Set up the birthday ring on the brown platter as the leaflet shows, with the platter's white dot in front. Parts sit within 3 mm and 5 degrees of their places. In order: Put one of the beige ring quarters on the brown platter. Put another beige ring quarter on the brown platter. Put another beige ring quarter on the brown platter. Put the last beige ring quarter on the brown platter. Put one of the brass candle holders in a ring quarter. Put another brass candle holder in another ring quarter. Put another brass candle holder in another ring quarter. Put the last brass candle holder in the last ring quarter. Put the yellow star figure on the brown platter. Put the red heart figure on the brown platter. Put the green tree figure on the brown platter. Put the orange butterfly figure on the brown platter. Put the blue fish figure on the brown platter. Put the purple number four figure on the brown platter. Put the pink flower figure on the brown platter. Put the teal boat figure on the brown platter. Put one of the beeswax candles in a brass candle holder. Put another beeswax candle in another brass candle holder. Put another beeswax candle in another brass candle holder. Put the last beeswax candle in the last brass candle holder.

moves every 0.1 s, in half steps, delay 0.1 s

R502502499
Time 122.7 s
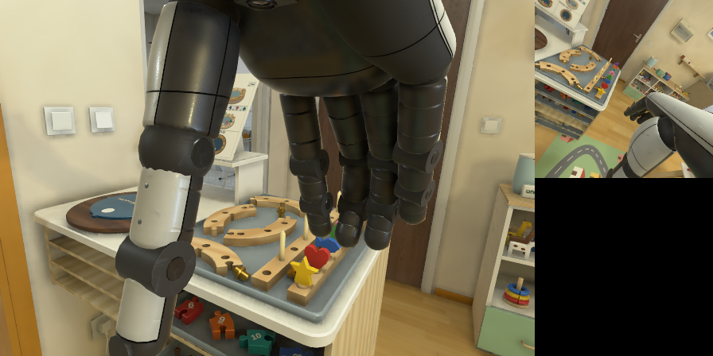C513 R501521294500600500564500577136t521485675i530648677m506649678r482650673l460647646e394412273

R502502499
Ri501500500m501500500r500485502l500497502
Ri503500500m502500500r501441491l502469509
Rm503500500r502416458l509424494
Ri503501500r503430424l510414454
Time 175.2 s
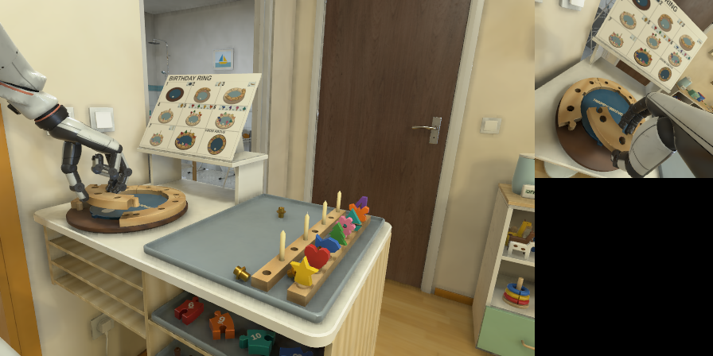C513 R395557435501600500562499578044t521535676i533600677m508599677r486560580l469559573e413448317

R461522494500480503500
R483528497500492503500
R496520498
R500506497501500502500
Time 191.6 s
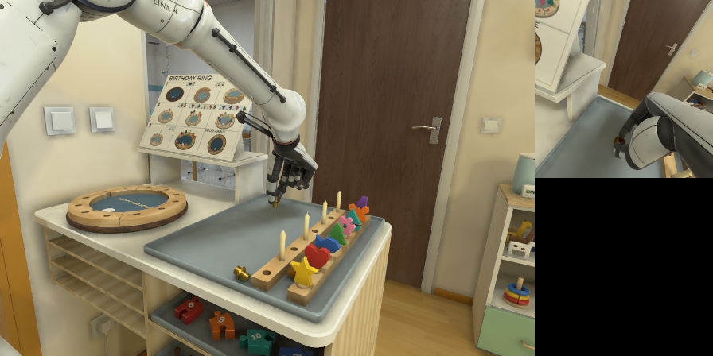C513 R504560458479597515558500582003t522549676i522583678m509563595r486558585l470558576e448461340

R430484492500518500500t500504499m500500499r499502498l500500499
R438494493498516501500t500505498i501495498m500500498r499501498
R433496492498516501500t500506498m500501497r499501497l500501498
R427494494498518501500t500507499i501495499m500501496r500501497l500501498
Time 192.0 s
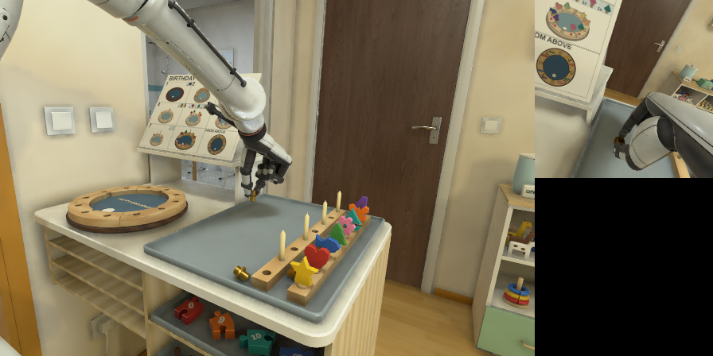C513 R489557457481597518569499573003t522549676i523582677m509563593r485559582l469558575e438455334

R425496495498518501500l500501498
R429496497498518501500r500502498
R426494499498520501500i501493498m500500499
R421494503498522501500
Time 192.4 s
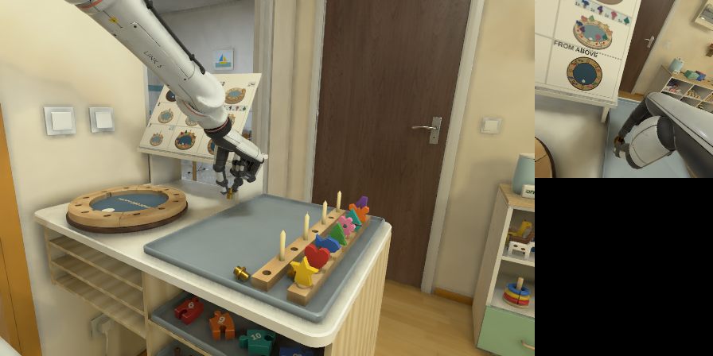C513 R472556457484596521579500561002t522550676i523583678m510564590r486561580l469559573e430452330

R415492509500524500500t501507498i501492498l501500499
R407492515500528500500
R401490520498530501500
R397490525498532501500
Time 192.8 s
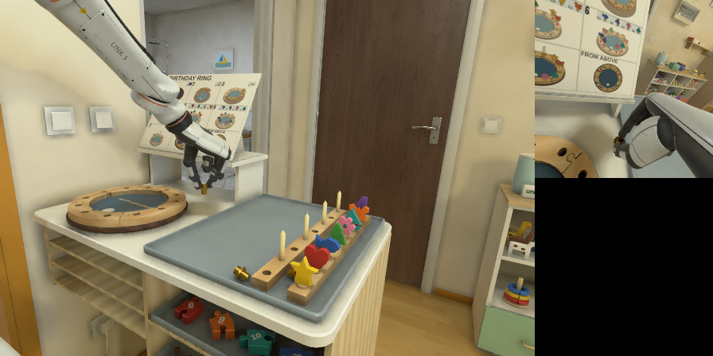C513 R455554460488596524589499546002t522550676i523582678m510564589r486561580l469559572e424452330

R401492530498532501500
R407494535498530501500
R415494536498528501500
R432496532500522503500
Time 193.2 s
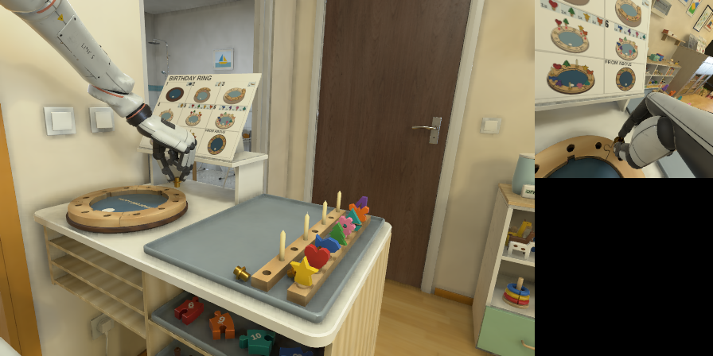C513 R435552468495596526597499523002t522550676i523582678m510564589r486561580l469559572e417455338

R448500530500518503500
R449504539498520504500
R450512553498522501500
R465528565498518501500
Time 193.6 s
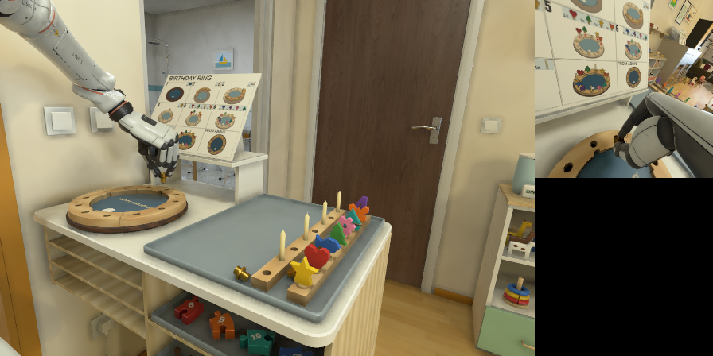C513 R421552478500597526600499505002t522550676i523582678m510564589r486561580l469559572e409465355

R487542564500512503500
R504540544501506502500
R511530522
R507514507
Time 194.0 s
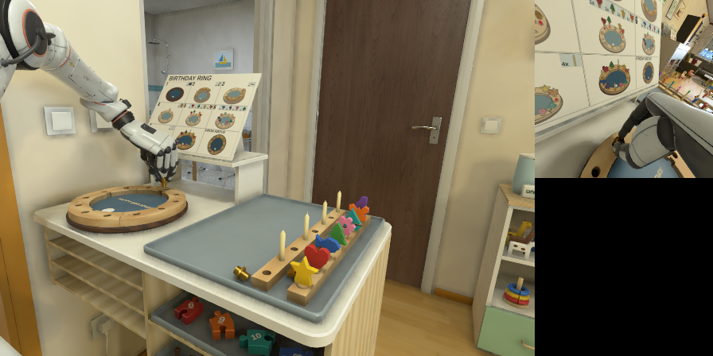C513 R420559489501597525600499498002t522550676i523582678m510564589r486561580l469559572e407476366

hold
Rt500505499i500495499m500500501l500500501
Rt500503499i500497499m500499503r500499503l501499503
R502502496m499499505r500498504l501499504
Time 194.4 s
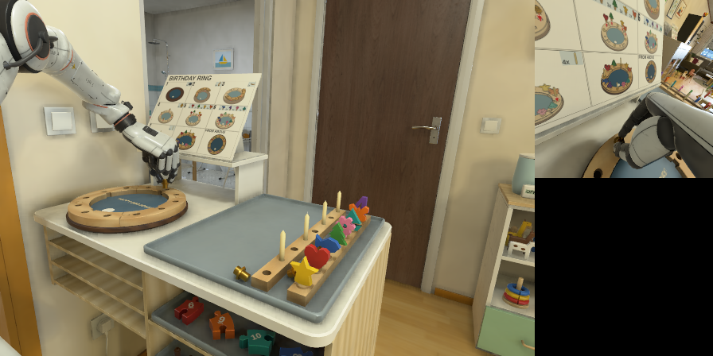C513 R421560489501597526600500499003t522550677i522583679m510564590r486561580l469559572e407477367

R502506496m499499505r500498504l501499504
R503510498r500499503
R503512498
R502510496
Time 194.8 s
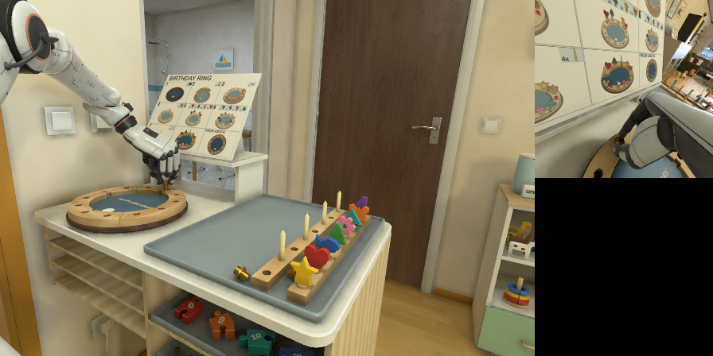C513 R421561490500597526600500499002t522549676i522583678m509563595r486559585l469558577e407477367

R501510494
R500512497
R500512497i501496499m500500501l501499501
R499510496
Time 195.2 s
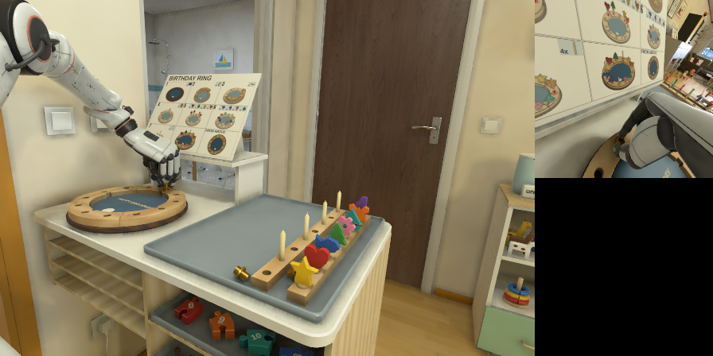C513 R421564490500597526600500499002t522549676i522583678m509563595r486559585l469558577e407478368

hold
hold
hold
Rt500501500i500498500
Rt500499500i500501500
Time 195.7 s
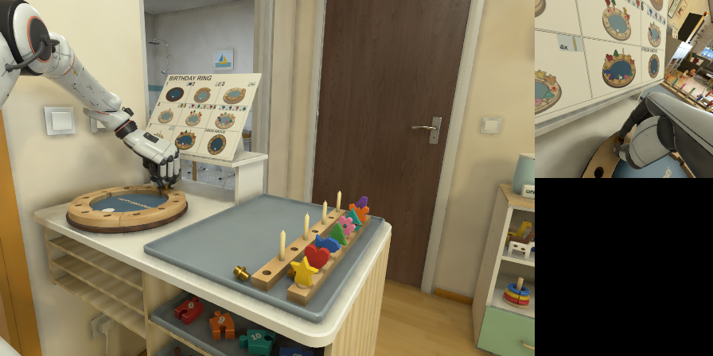C513 R421565489501597526600500499002t522549676i523583679m509562596r486559586l470557578e407478368

hold
Rt500498500i500502500
Rt500497500i500502500
Rt500497500i499503500
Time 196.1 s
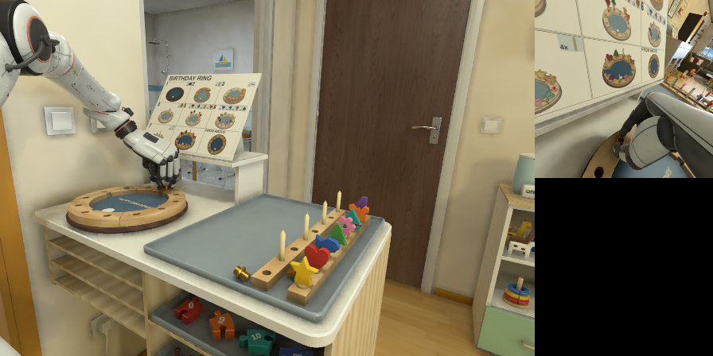C513 R421565489500597526600500499005t522548676i523585679m509563596r486559586l470557578e407478368

Rt500497500i499503500
Rt500497500i499503500
R502492496
R502480496i499503500
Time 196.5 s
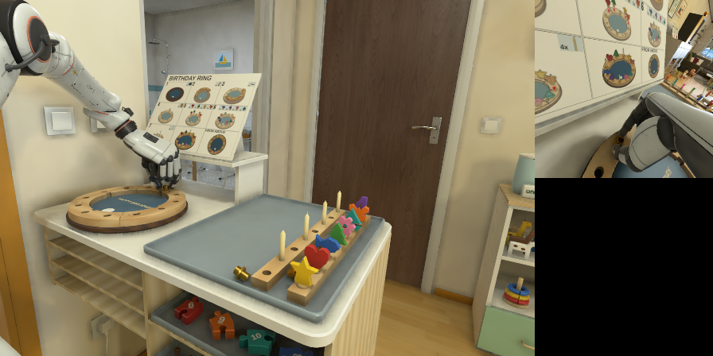C513 R421565489500597526600500499009t522545676i522587678m509563596r486559586l470557578e407478368

R508464487497496500500t500501500i500501500m500500503r500499502l500499502
R517456473493492500500r500498504
R531458451486486501500m500500503r500498505l500500504
R545470426479480498500i500499500m500500503r500498504l501500502
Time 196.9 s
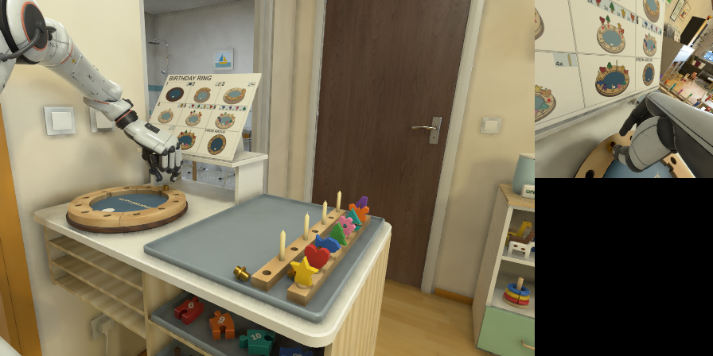C513 R424556483499598520600500505009t522545676i522589678m509562599r486557589l469556580e410471362

R552486411475476496500m500500503r500500503l501500502
R554496407472474495500m500500503r500500503l501500502
R553502410472474495500m500500503l500500503
R552506408473476493500m500500503
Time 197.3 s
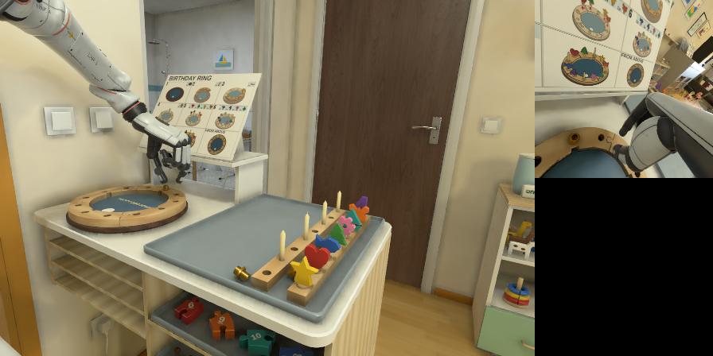C513 R434554466499600503597500522009t522545676i522588678m509562602r486557593l470556583e414463352

R551506407473476490500
R550506409473474490500i499500500m500500502
R550508409475474489500
R551510407475476486500
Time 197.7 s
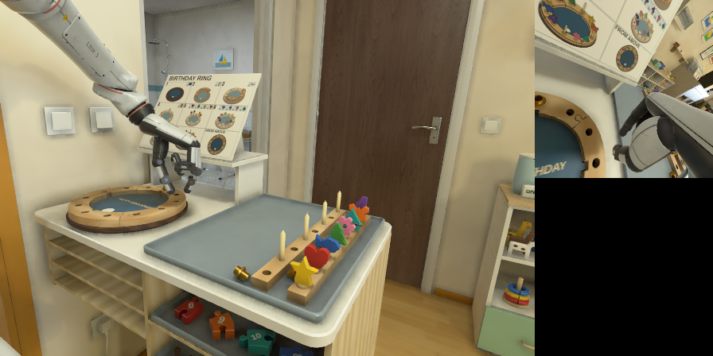C513 R445555445507599484591500541009t522545676i522588678m509562605r486557594l469556585e418455339

R549510408475476486500
R549508408475476486500
R549508408477474485500
R547510407477474482500
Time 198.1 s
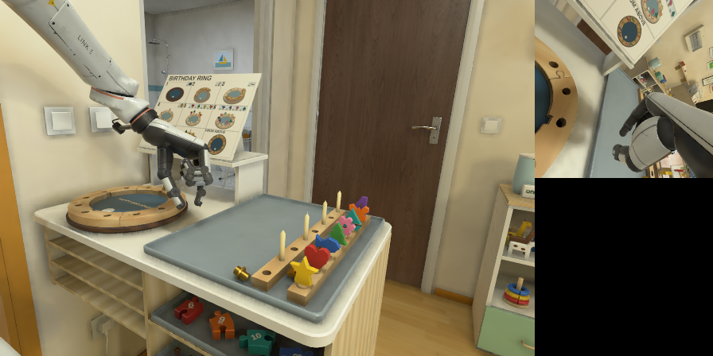C513 R459557421524592468579500561009t522545676i522588678m509562606r486557594l469556585e420449323

R547512407479476481500
R548512406480476480500
R549512403482476478500
R547512404482476478500
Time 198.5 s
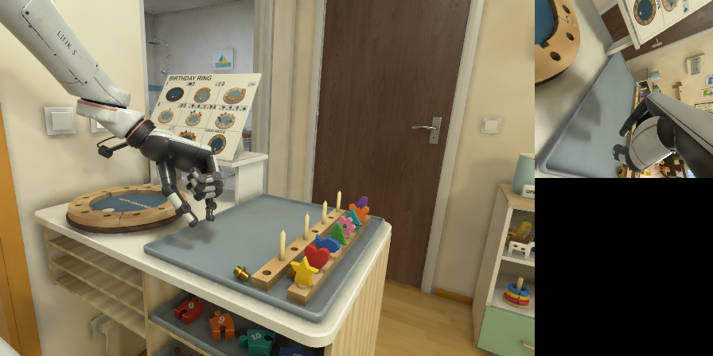C513 R470558400544582462566499575009t522545676i522588678m509562606r486557594l469556585e420447309

R547516407482476478500
R544524414485476479500
R534532431488482484500
R519536462494492492500
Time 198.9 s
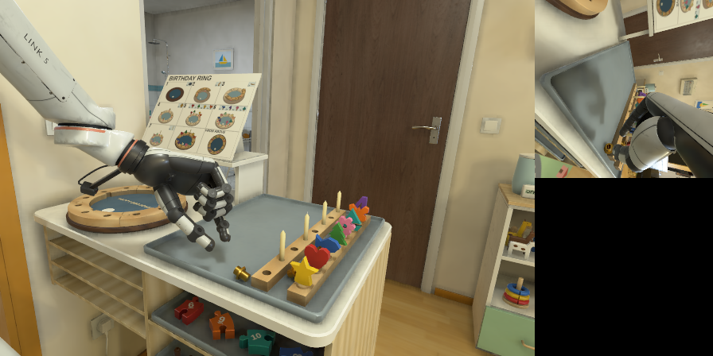C513 R479562383560571463553500585009t522545676i522588678m509562606r486557594l469556585e419447298

R509528486498498497500
hold
hold
R502502499500500500500
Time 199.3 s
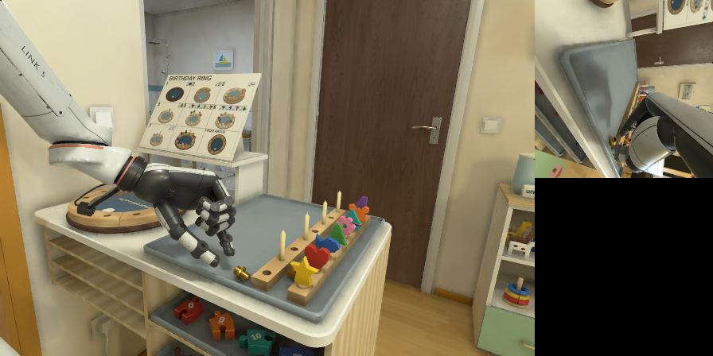C513 R481566380563568463551500586009t522545676i522588678m509562606r486557594l469556585e419447298

R504504499
R507508500497498500500
R510510500496498501500
R512510499495498504500
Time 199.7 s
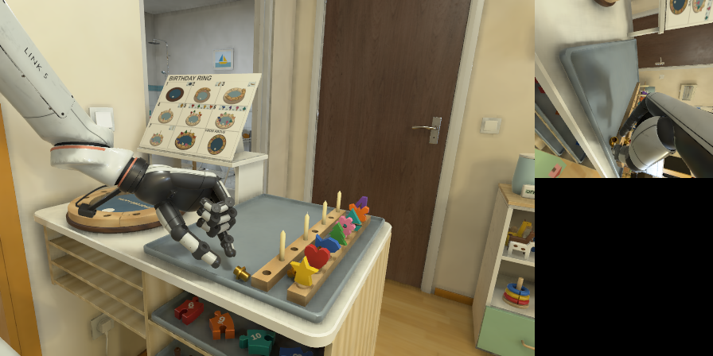C513 R482567380563568462550502587009t522545676i522588678m509562606r486557594l469556585e419447300

R512508499495498504500
R509508499497498502500
R509510499496496501500
R510510500496496501500
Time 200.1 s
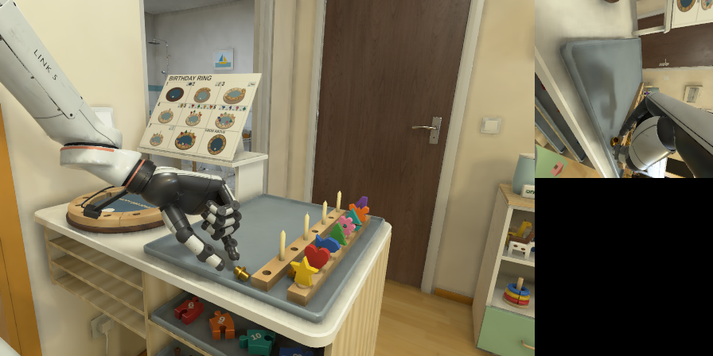C513 R483568380563567461548506587009t522545676i522588678m509562606r486557594l469556585e419447301

R510510500497498502500
R510510500497498502500
R510510500
R509508499498498501500
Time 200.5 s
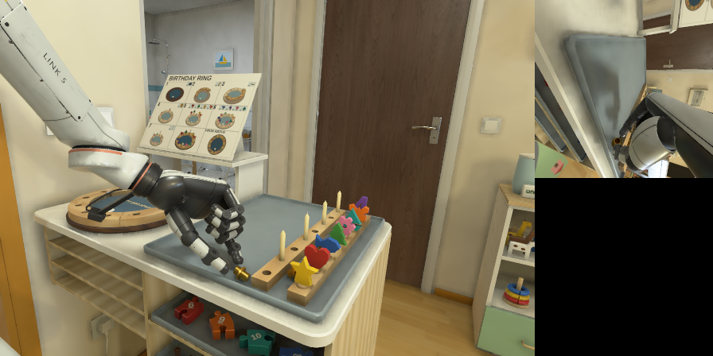C513 R485570381562567460547509588009t522545676i522588678m509562606r486557594l469556585e420447304

R510508497496498501500
R510510497
R508510497
R508510494
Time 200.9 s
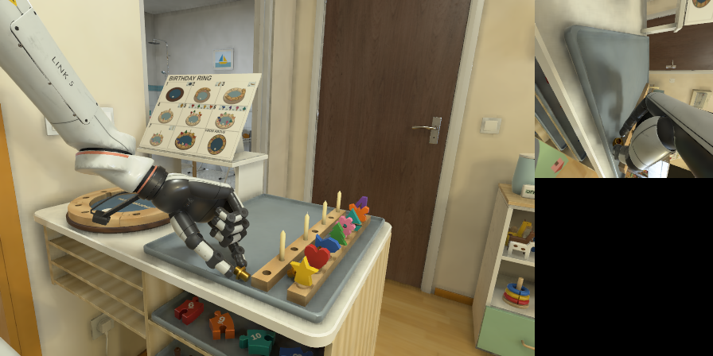C513 R487572381562566459546511588008t521546676i522588678m509562606r486557594l469556585e420447306

R510510493
R510510493t500499501
R507508493t501498501
R499500498t501497501
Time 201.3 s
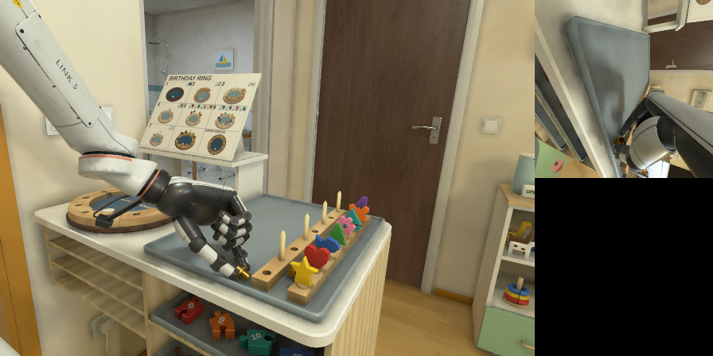C513 R489573380562566459546511588005t520549676i522588678m509562606r486557594l469556585e421447307

Rt502495502
hold
Rt502495501
hold
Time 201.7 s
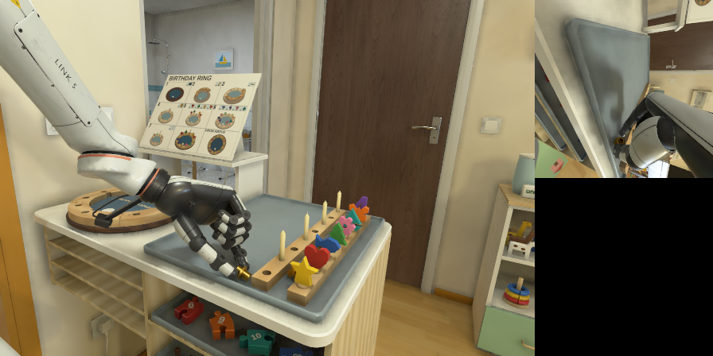C513 R488572380563566459546511588007t520547677i522588678m509562606r486557594l469556585e420447306

hold
Rt502495501
hold
R500504497t502494501
R502504499500502500500
Rt503494501
